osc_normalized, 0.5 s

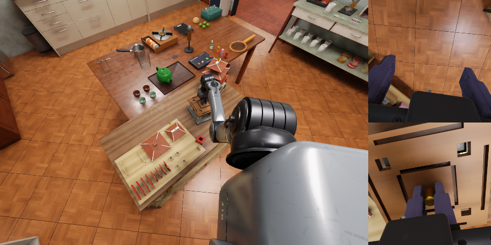R 151 -724 941, 0 0 -100, -81 -58 0, 17. L 320 480 1028, 0 0 -100, 0 -100 0, 94. Base. Head -80 60. Camera 172 -65 1772, 9 -49 -87, -98 -18 0

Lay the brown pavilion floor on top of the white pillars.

[-0.002, 0.001, -0.075, 0.000, 0.000, 0.000, 1.00, 0.000, 0.000, 0.000, 0.000, 0.000, 0.000, -1.00, 0.000, 0.000, 0.000, 0.000, 0.000]
